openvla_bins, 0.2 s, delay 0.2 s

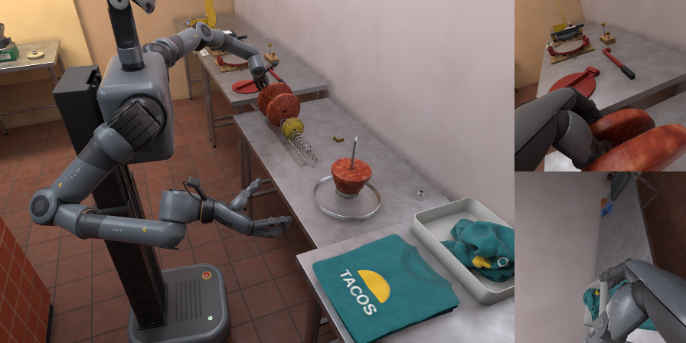R 33 72 849, 83 -41 37, 54 77 -34, 96, tips 17 -13 122, 29 106 123, 6 107 125, -18 107 121. L 58 -426 1896, 41 69 59, 31 51 -80, 16, tips 16 -31 122, 25 -64 124, 6 -64 124, -14 -65 121. Base. Camera 1775, -2 -79 -61

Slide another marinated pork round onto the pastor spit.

128 128 128 128 128 128 255 128 128 128 128 128 128 128 128 128 128 128 128 126 107 112 128 128 128 3 128 129 129 128 128 128 128 128 128 128 128 128 128 128 128
